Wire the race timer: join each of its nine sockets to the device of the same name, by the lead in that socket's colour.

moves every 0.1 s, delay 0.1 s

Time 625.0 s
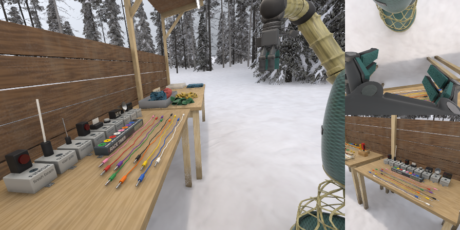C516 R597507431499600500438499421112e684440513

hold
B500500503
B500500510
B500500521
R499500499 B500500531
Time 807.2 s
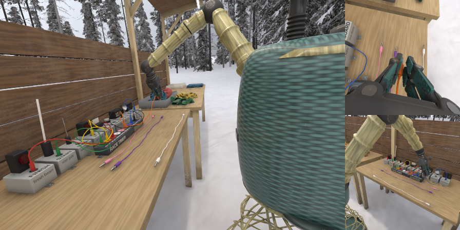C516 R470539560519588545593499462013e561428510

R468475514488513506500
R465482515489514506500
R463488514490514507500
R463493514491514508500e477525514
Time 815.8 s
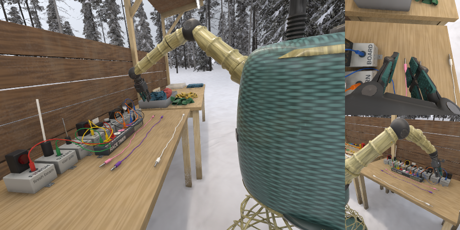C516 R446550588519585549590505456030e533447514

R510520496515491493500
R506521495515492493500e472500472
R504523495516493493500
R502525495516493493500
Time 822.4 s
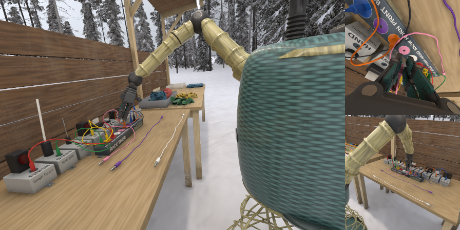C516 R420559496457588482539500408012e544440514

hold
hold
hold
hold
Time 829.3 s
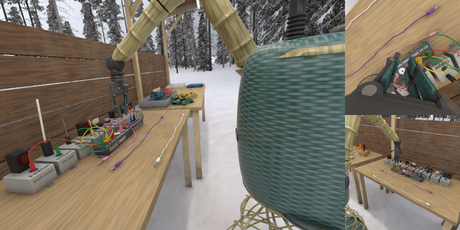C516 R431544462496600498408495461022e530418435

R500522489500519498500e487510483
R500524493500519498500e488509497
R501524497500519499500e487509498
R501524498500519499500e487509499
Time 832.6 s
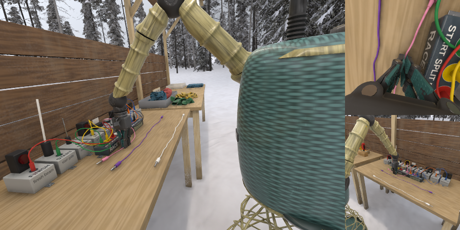C516 R431585457500600500405500532003e506437431

R507497505
R515494511
R519492517
R520494521
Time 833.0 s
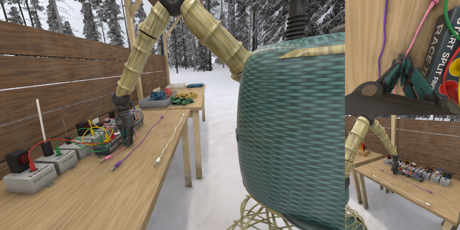C516 R435584461499600500405500532003e508435433

R520497523
R520499522500500499500
R519499522
R518500521
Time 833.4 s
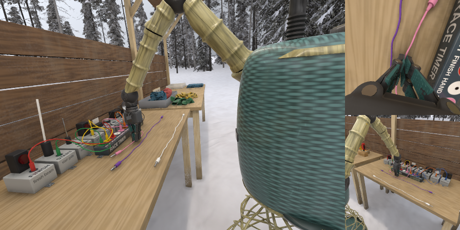C516 R444583471500600500405500532003e512431440

R515501517
R512503512
R506502506
hold
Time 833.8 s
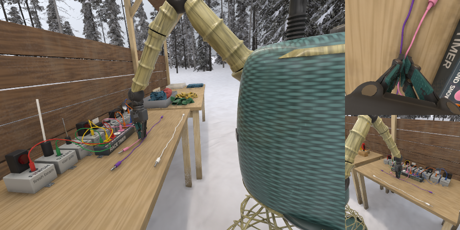C516 R450584478500600500405500532003e514430445

hold
hold
R500500500500500500522
hold
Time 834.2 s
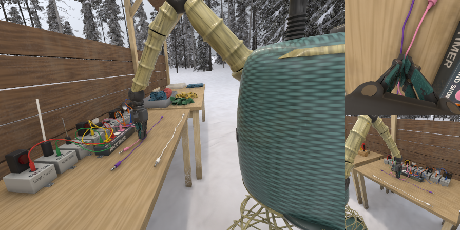C516 R450584478500600500405500532003e514430445

hold
hold
hold
hold
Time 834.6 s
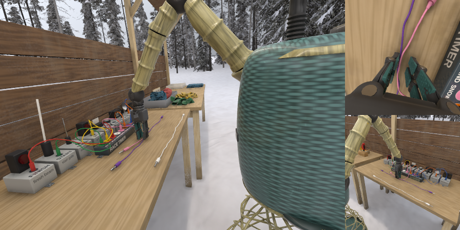C516 R450584478500600500405500532026e514430445

hold
hold
R500488501495501500505
R500476501490502501500
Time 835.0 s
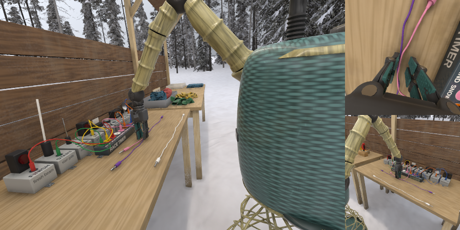C516 R450583478500600499405501532026e514430445

R500469503486503501500
R499467503483503501500e531491555
R497467501481504501500
R497467499480505501500
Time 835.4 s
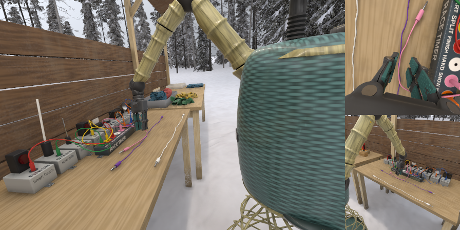C516 R449570479498597477407507535031e525425463

R495468494481505501500
R492468490482505502500
R490473483482506503500
R487478477482507504500
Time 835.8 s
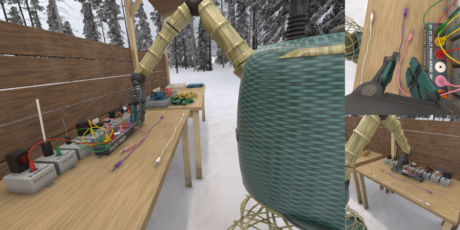C516 R447556475494587451409515539031e536424482

R484485472483507505500
R482492466484508507500
R481501461485508509500
R482509460487508512500
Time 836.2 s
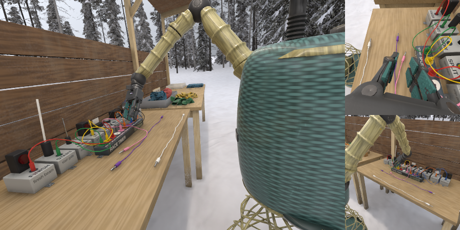C516 R440550462480572433413518545031e541429496

R486521464489508514500
R491531470492507515500
R496536481494505514500
R501535491495503513500
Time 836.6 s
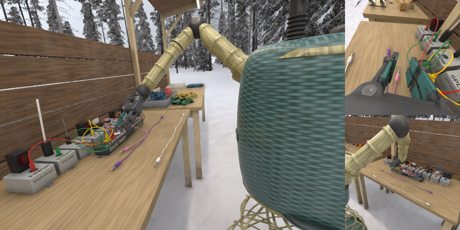C516 R434560447461555426415508552031e541445518

R503529497497502509500
R503522500499502506500
R502513498
hold
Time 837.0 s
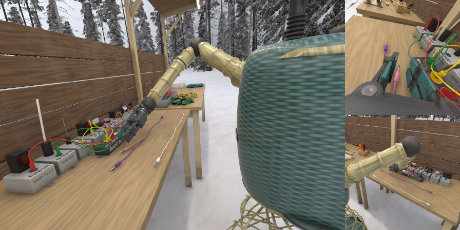C516 R435572447452547426416500554031e543469537

hold
hold
R500509500500499500491
R500517501
R500519501
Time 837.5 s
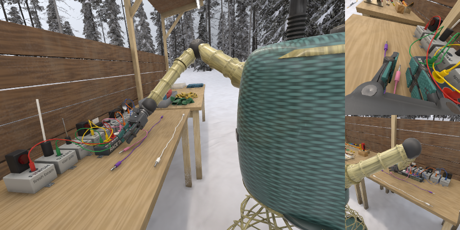C516 R435574446453547426416500554029e542472539

R501518500
R500514499
R500511499
hold
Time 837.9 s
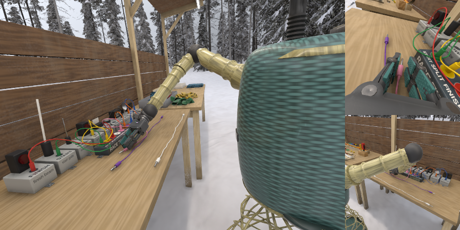C516 R435581447453547425415500553022e540478541

hold
R500502500
hold
R500502500500500499490
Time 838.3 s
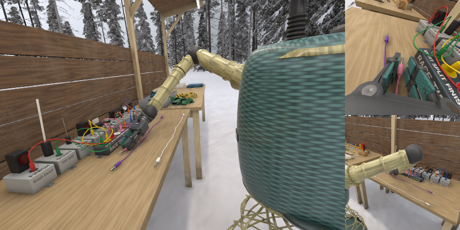C516 R435582447453547425415499553022e540480542

R500502500500500499490
R501502499500500499482
R501502499
hold
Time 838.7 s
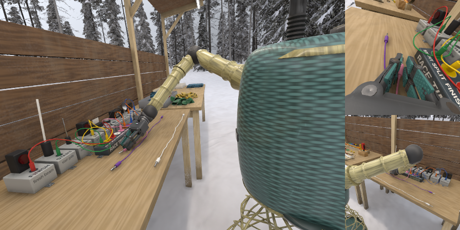C516 R435582447453547425416500554013e540480542

hold
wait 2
R499491499503500497500
R496479498506499495500
R493466496510498493500e489431451
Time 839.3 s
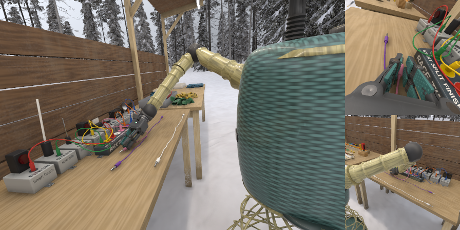C516 R435580447454549426415501553013e539476540

R492461496514497491500e490423437
R490459498516496490500e491425427
R489459498516494490500e493436427
R489459497516493490500e493447428
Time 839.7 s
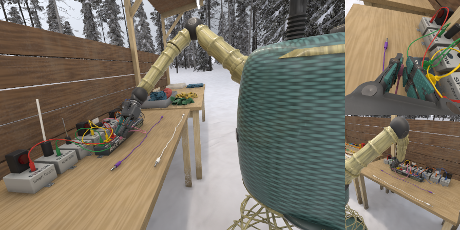C516 R431563446465568436413501549013e535447515

R489460497516492490500e492456426
R487461497516491491500e490465426
R484462496515490493500e489475432
R481464497514489494500e486484441
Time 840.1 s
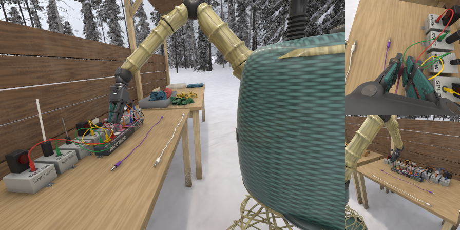C516 R426546444482585451407503538013e533427485

R479467497514488494500e483493449
R474471498514487496500
R471475498514487497500
R468481498514487498500
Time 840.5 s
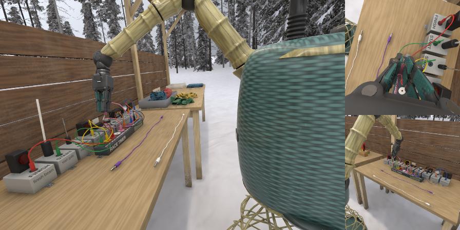C516 R415532443496595468402503520013e526423462

R467487498514487499500
R466492498514487500500
R467496498514487502500
R468500498515488503500
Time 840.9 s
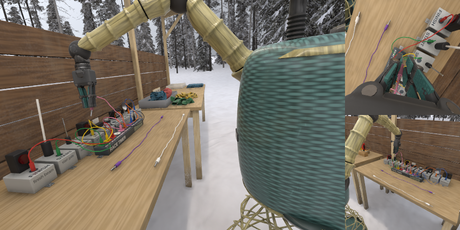C516 R401527443502599488400502501013e515429447

R469503499515488503500
R471509498515488503500
R474515498515489504500e484516474
R478520497516490505500e487514481
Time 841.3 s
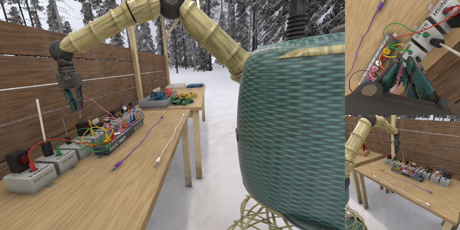C516 R388529442498599511401500483013e505437435

R483524497517490505500e490512487
R488530496517491505500e491510488
R492534495516492505500e492509488
R496535495513494504500e492510493
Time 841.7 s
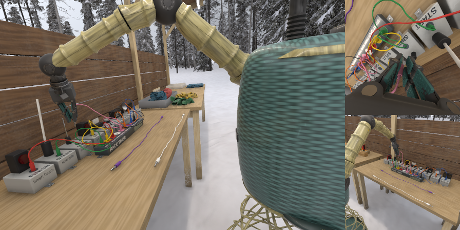C516 R381540440488593534405499469013e500443428

R500535496510496502500e491511500
R501529498505498501500e491510509
R501522499e493508514
R501512500e496505510
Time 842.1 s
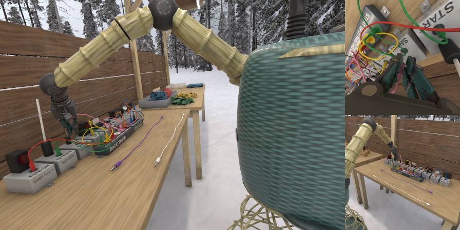C516 R380554438484588544406500465013e496448427

hold
hold
hold
hold
hold
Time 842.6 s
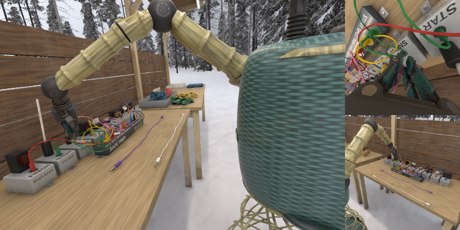C516 R380556438483588544406500465013e495449430

R499507501
R498514501
R499515501
R500510501
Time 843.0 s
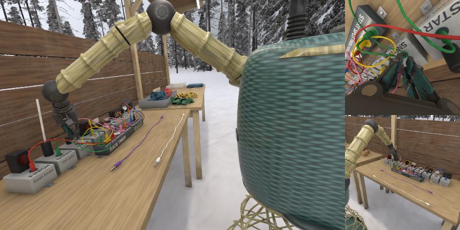C516 R379560439484588544406500465013e494451429

R501507500
R500507500
R500505500
R500502500
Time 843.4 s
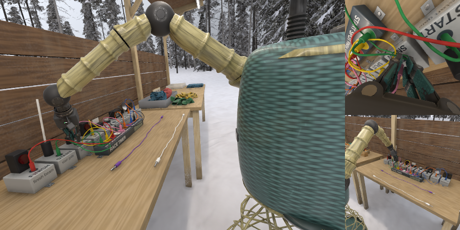C516 R380563439484588544406500465013e493453429

hold
hold
R500504500494500498500
R500508500488500496500
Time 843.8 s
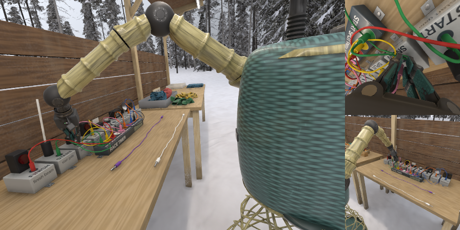C516 R380564439484589543406500465013e492453429

R500510500485499495500
R500512500484499494500e494513546
R500513499484500494500e493517546
R500516500484500494500
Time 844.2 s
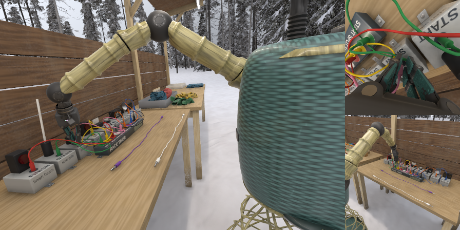C516 R380565439490596525407500464013e490456443

R500520500489500496500
R500520499
R500517498
hold
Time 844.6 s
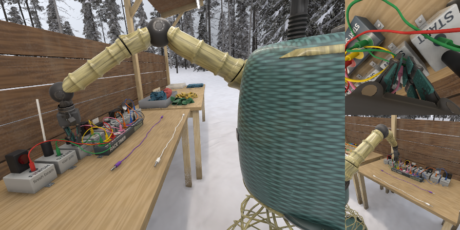C516 R380567440493599516406499465013e489459453

hold
R500507499
R500499499
R500497499
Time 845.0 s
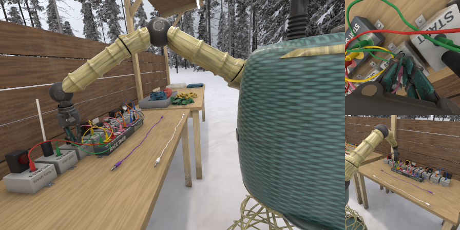C516 R379567440494599515406500465013e489459453

hold
hold
R500497498499500500512
hold
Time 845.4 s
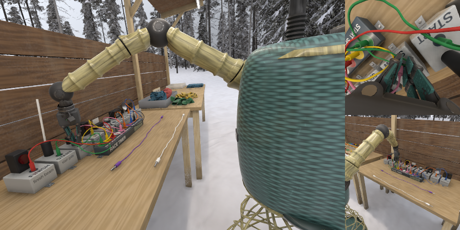C516 R379567440495599513407500465013e489459454

hold
hold
hold
hold
R502489496500500500505
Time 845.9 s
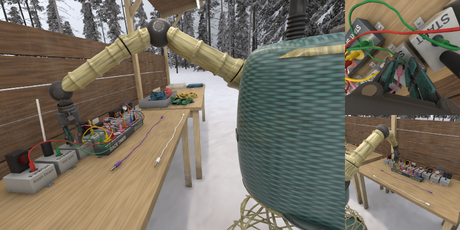C516 R379567439495599513407500464025e489459454

R503477492500500499500
R505466489497501497500
R506462487493503495500e507493509
R511462486489505492500e506496516
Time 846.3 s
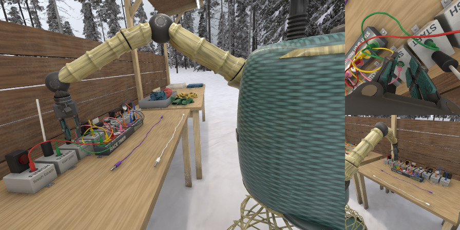C516 R381555435498600509406501466030e492456453

R516464485487506490500e506497518
R524468484486507489500
R531476485485508489500
R537486487485509489500
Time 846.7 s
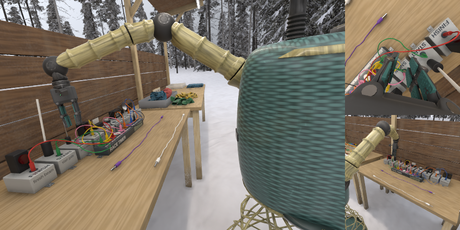C516 R390541429512599490404509474030e495453460

R541495488486510490500
R544502489486510491500e520492536
R546505489486511491500e522494540
R548507491486512492500e526494541
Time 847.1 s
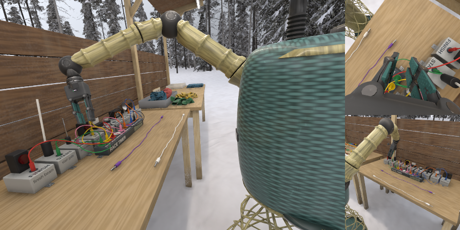C516 R408539424522592468403518485030e503448473

R550507490486512494500e530493542
R552507489486512496500e533493543
R552507490487512498500e536495544
R552508490488511501500e539498545
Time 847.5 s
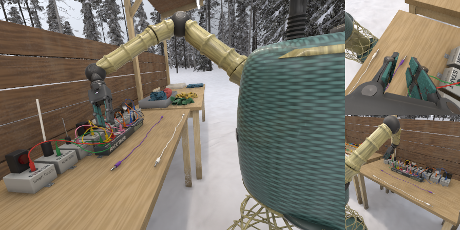C516 R430543419521582446403524499030e515444491

R553508490488511503500
R553507490488510504500
R554509490488509506500
R552514491488509508500e539523552
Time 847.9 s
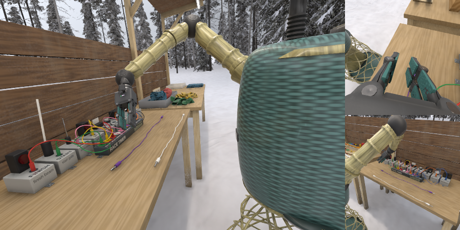C516 R452546415507571430402519510030e533444510

R549520492488508509500e534535554
R543528493488506510500e525549553
R535535495489505511500
R523536497490504510500
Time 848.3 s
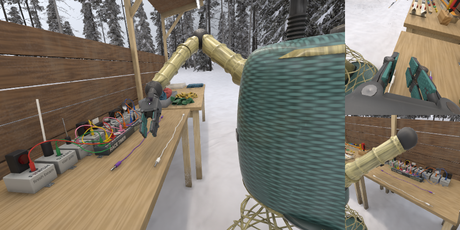C516 R472556412489557419402508518030e546458532

R514534499491503508500
R507529500494501505500
R502522500
R501513499
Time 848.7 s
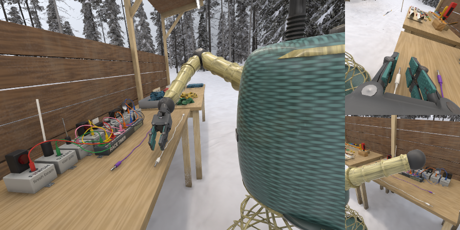C516 R477570412481547414402500522030e548484548

hold
hold
hold
R498509501500500500491
